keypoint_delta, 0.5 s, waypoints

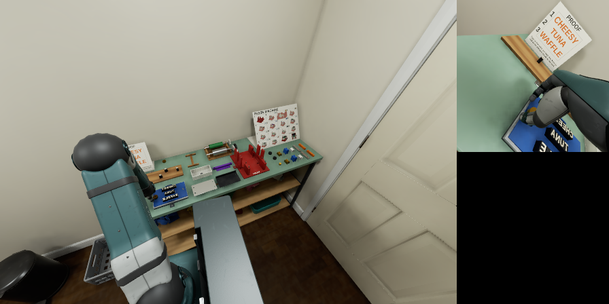R -433 761 479, 0 100 0, -51 0 86, 17, tips 16 23 124, 15 68 125, 7 43 74. Base. Head -105 41. Camera 797, 0 66 75, 100 0 0

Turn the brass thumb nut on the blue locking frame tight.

R542500500494500504503500499t500502500i500499500m500500500 B500500500
